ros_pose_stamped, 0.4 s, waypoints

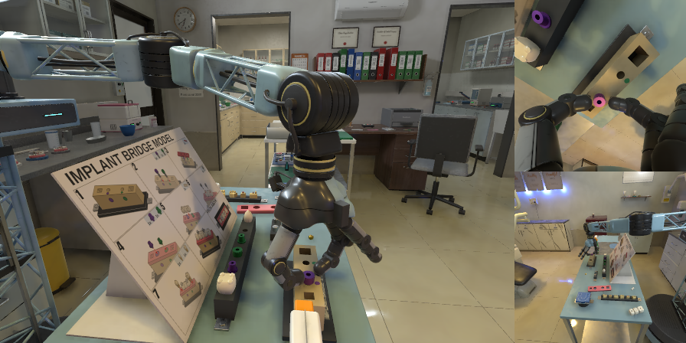R 906 -91 927, 0 0 -100, 72 70 0, 25, tips 0 -25 157, 30 125 157, 0 23 160, -30 125 157. Camera 917 -481 1224, -23 93 -29, 97 23 -1
pose: {position: {x: 0.9062, y: -0.0911, z: 0.9268}, orientation: {x: 0.390, y: 0.921, z: -0.001, w: 0.002}}
gripper: {position: 0.0252}
thumb: {thumb_x: 0.0000, thumb_y: -0.0254, thumb_z: 0.1573}
index: {index_x: 0.0303, index_y: 0.1246, index_z: 0.1566}
middle: {middle_x: 0.0000, middle_y: 0.0231, middle_z: 0.1600}
ring: {ring_x: -0.0303, ring_y: 0.1249, ring_z: 0.1567}

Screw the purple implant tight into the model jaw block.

pose: {position: {x: 0.9070, y: -0.0913, z: 0.9261}, orientation: {x: 0.463, y: 0.886, z: -0.001, w: 0.002}}
gripper: {position: 0.0134}
thumb: {thumb_x: 0.0000, thumb_y: -0.0216, thumb_z: 0.1577}
index: {index_x: 0.0303, index_y: 0.1246, index_z: 0.1565}
middle: {middle_x: 0.0000, middle_y: 0.0154, middle_z: 0.1600}
ring: {ring_x: -0.0303, ring_y: 0.1243, ring_z: 0.1570}
